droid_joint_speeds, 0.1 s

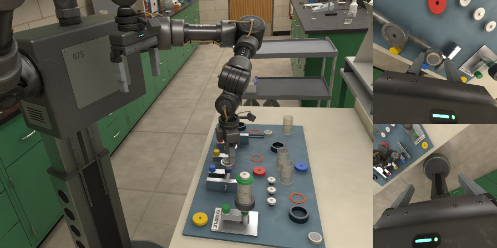R joints 135 9 -86 124 -69 42 -145, 315 -33 496, 0 0 -100, 0 -100 0, 110. L joints 87 37 -115 120 -68 -15 31, 409 251 123, 0 0 -100, 64 -77 0, 50. Torso joints 845. Camera 826 -561 738, -52 72 -46, 83 55 -9

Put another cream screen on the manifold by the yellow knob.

[0.00, 0.00, 0.00, 0.00, 0.00, 0.00, -0.01, 0.00, 0.12, 0.11, 0.08, -0.67, 0.01, 0.40, -0.72, 0.55, -0.001]
